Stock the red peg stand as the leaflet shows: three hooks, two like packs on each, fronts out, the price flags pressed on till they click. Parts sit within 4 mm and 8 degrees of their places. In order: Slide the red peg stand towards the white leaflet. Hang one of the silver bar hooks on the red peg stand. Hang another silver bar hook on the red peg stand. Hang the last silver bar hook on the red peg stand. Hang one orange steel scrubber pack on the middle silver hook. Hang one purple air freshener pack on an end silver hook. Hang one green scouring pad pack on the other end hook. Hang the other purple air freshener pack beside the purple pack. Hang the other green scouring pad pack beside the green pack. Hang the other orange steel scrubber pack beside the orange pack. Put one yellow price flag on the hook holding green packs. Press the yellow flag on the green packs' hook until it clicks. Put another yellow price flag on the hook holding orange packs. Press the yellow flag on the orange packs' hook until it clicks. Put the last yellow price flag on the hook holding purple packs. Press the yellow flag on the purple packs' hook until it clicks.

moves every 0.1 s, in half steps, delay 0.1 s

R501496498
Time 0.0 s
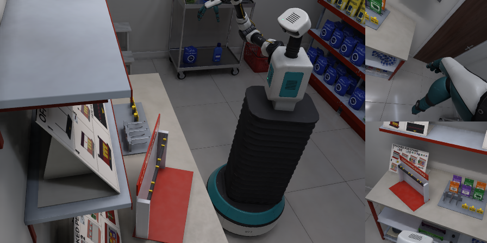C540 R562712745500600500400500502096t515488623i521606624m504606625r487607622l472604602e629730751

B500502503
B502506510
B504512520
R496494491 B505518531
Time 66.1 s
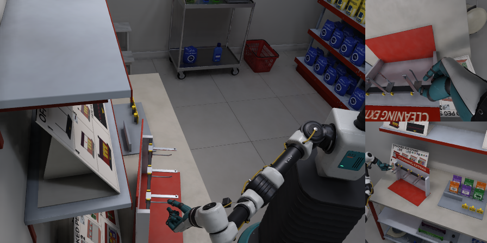C540 R513747424432517571501597477011t515529625i516566627m506543577r490540566l479539560e596741443

Rt501467496i508530496m500554538
Rm502545517
Rm502527502
hold
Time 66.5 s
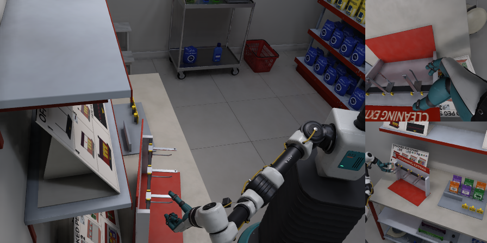C540 R513747424432517571501597477093t515491624i523604625m505594626r490540566l479539560e596741443

hold
Rm500502500
hold
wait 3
R506488507490512501500
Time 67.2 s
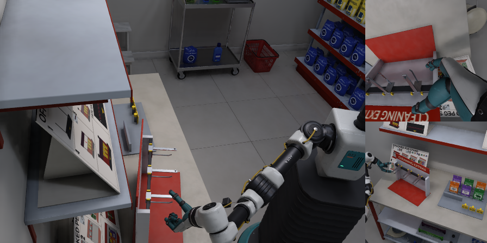C540 R513747424432517571501597477096t515488623i524606624m506606625r490540566l479539560e596741443

R509478512478524502500
R510464516466538503500
R512456515458548505500
R510448514454554506500
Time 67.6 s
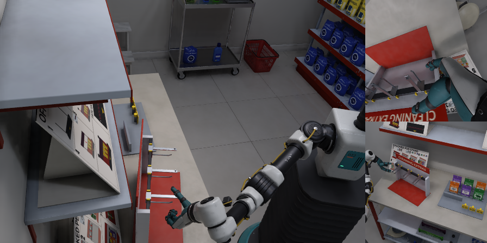C540 R514745426443526578496594465096t515488623i524606624m506606625r490540566l479539560e595736443

R509446512452554506500
R507444511452556504500
R506446509452556504500
R504448507453556504500
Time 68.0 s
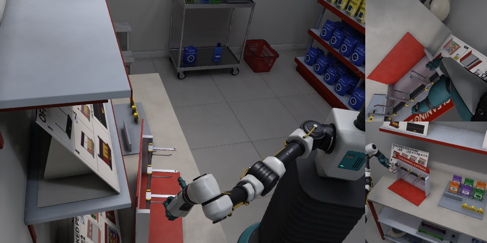C540 R516737428468547582478581445096t515488623i524606624m506606625r490540566l479539560e592721443

R501450506454554506500
R499452504453554504500
R499454502453556504500
R497454503453556502500
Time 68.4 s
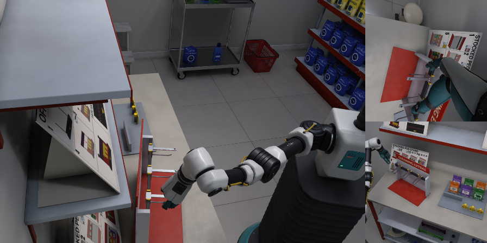C540 R517728428499575567450557435096t515488623i524606624m506606625r490540566l479539560e590708447

R494454501453556504500
R492454500455554503500
R491456498455554503500
R493458498459546502500
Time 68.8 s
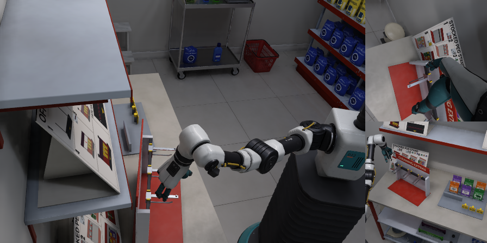C540 R516720426518591537426537444096t515488623i524606624m506606625r490540566l479539560e587703451

R494464501468538502500
R498472500476528502500
R500480502482520503500
R502488501490512501500
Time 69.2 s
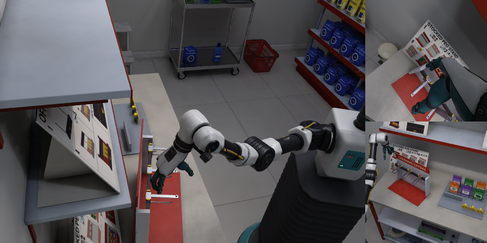C540 R514713425523597509412524459096t515488623i524606624m506606625r490540566l479539560e585704453

hold
R505496503500500500500
hold
hold
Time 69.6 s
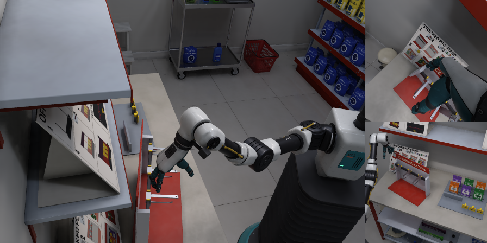C540 R514712424523597503410522463096t515488623i524606624m506606625r490540566l479539560e585705454

hold
B500499499
B497496494
B492491486
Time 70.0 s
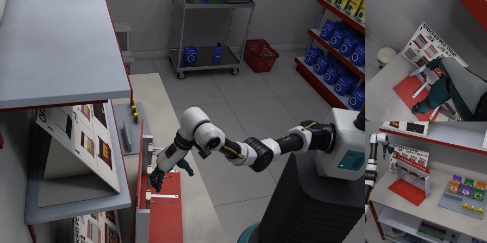C540 R513712425523597503410522463096t515488623i524606624m506606625r490540566l479539560e585705454

B487486476
B483481467
B479476460
B475472454
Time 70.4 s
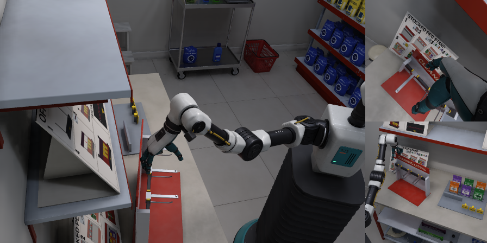C540 R502712446523597502407522470096t515488623i524606624m506606625r490540566l479539560e577705467

B472470449
B471469447
B471468446
B472469448
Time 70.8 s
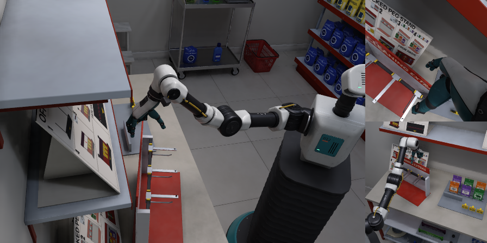C540 R486712489523597498404523484096t515488623i524606624m506606625r490540566l479539560e564705497

B474471450
B476474455
B479478462
B483482469
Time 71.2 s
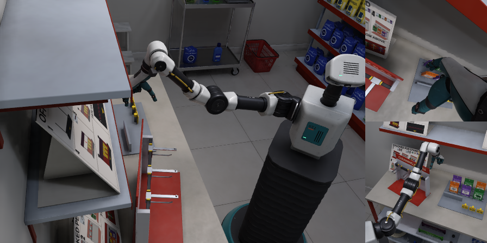C540 R477712530523597495403523497096t515488623i524606624m506606625r490540566l479539560e555705529

B489486477
B494492487
hold
hold
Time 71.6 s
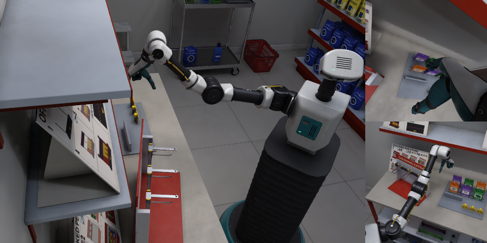C540 R475712548522597493403522503096t515488623i524606624m506606625r490540566l479539560e552706545

hold
hold
hold
hold
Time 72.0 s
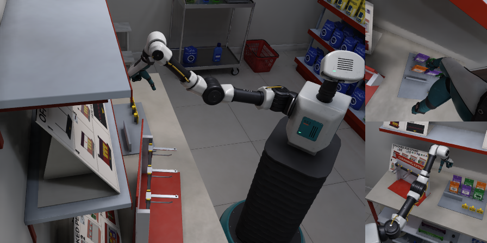C540 R475712547522597494403522503096t515488623i524606624m506606625r490540566l479539560e552705545

hold
R506496499
hold
hold
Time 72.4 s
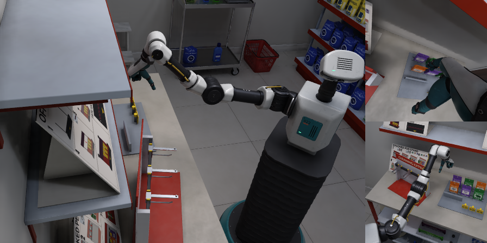C540 R475712547522597494403522503096t515488623i524606624m506606625r490540566l479539560e552705545

hold
hold
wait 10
R496516501495514505500
R484538500488528511500
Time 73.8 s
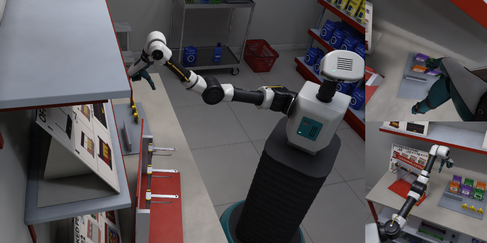C540 R475712547522597494403522503096t515488623i524606624m506606625r490540566l479539560e552705545

R469560502484544519500
R462568504479552524500
R460572506478556528500
R462570506476556529500
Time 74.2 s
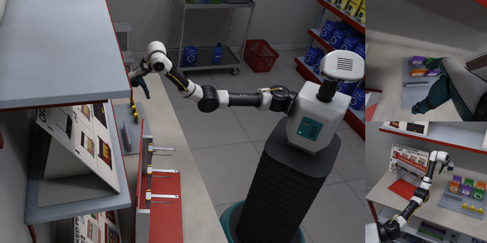C540 R468723547508598481404513526096t515488623i524606624m506606625r490540566l479539560e550723552

R468568506478554528500
R474570504478554526500
R479574505480552528500
R484580508481552530500
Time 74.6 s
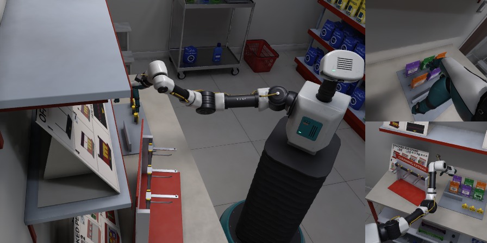C540 R460737547480593469419502559096t515488623i524606624m506606625r490540566l479539560e552740569

R488582511481550532500
R496586516480548536500
R499592519481546540500
R501594529479544547500
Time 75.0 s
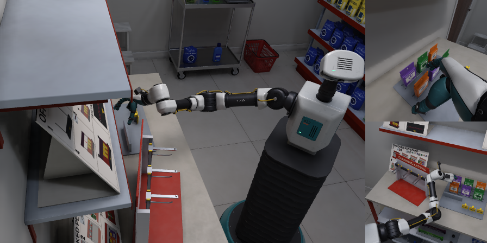C540 R456753549450581470444496583096t515488623i524606624m506606625r490540566l479539560e558748582

R501596535475540550500
R500588539475532550500
R495576536478524543500
R495558528484516533500
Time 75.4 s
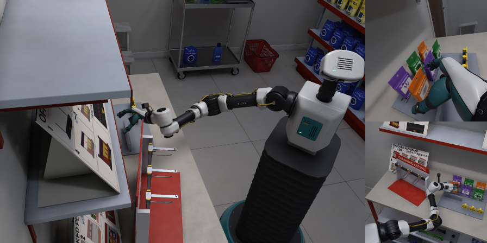C540 R454771555421556477469496595096t515488623i524606624m506606625r490540566l479539560e565758588

R496542516487510522500
R498524509493506512500
hold
R502498501500500502500
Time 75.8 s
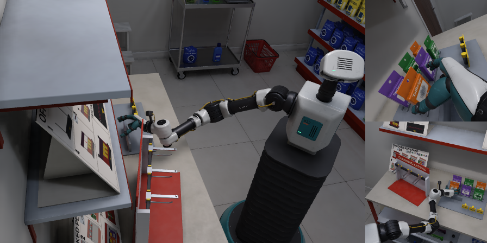C540 R452781560411540479478500597096t515488623i524606624m506606625r490540566l479539560e569766586

hold
hold
hold
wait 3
R485498498
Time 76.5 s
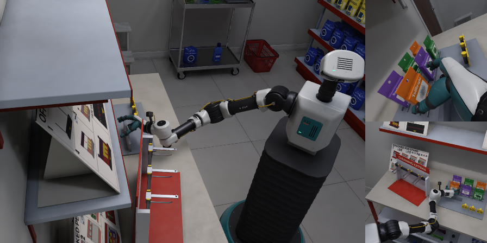C540 R452781560410539479478500597096t515488623i524606624m506606625r490540566l479539560e569766586

R467500494500502500500
R460506490
R464508489
R471508491
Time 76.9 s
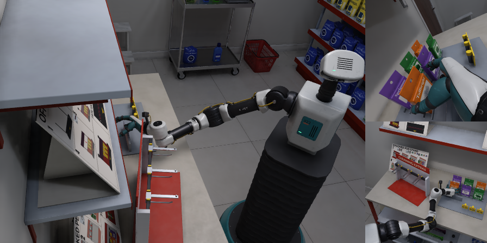C540 R446782559410539480478500598096t515488623i524606624m506606625r490540566l479539560e567768577

R480504493
R491500496
hold
hold
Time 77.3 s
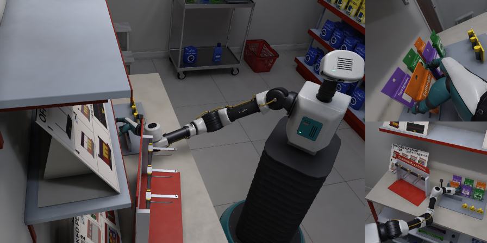C540 R441784557410539480478500598096t515488623i524606624m506606625r490540566l479539560e565767568

hold
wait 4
Rt500512502i500485501m500489500
Ri500483501m500487500
Rm500488500
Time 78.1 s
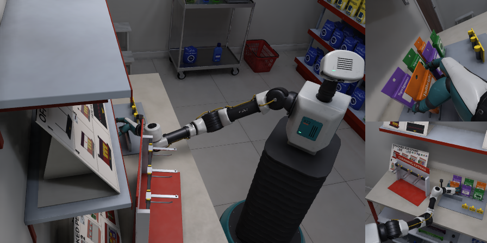C540 R441784557410539480478500598089t515494624i524597625m506600625r490540566l479539560e565767568

Rt500502500i500499500
Rt500503500i500497500m500499500
Rt500509501i500494501m500498500r500500499l500500499
Rt500514502i499492501m500496500r500500497l501500497
Rt500517502i499491501m500494500
Rr500500497l501501497
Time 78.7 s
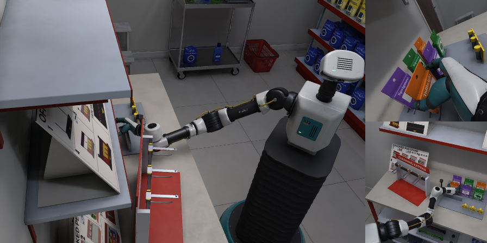C540 R441784557410539480478500598081t515497624i524593625m506594625r490540565l479539559e565767568

Rt500515501i500490501r500500497l501500497
R502490501m500493500l501500498
R502478501r500500497l500500498
R504460501
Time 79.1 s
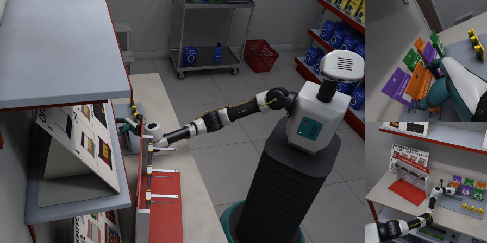C540 R441784557410539480478500598080t515498624i524593625m506593625r490540561l479539555e565767568

R509444502t501515501m500494500r500501497l500500498
R511436501
R511434503i499491500r500501498l500501498
R509444502
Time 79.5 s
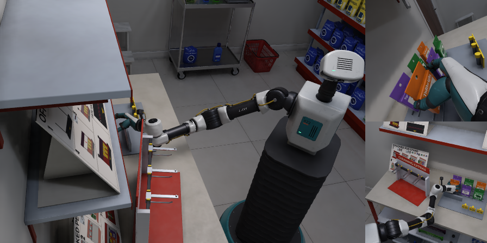C540 R442775557410539480478500598080t515497624i524592625m506593625r490541558l479539553e564765572

R507458502
R506472500r499501499l500501499
hold
hold
